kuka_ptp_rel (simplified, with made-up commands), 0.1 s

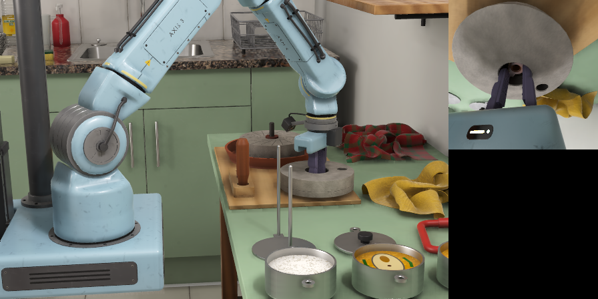R joints -26 38 -5 106 -6 43 48, 522 195 831, -1 0 -100, 65 76 -1, 24. Torso joints 453. Camera 194 -1308 1285, 8 96 -26, 100 -9 -2

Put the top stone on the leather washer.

PTP_REL {A1 -1.20, A2 -1.52, A3 -0.94, A4 -0.75, A5 -0.54, A6 2.61, A7 1.58}
GRIP(39.7)
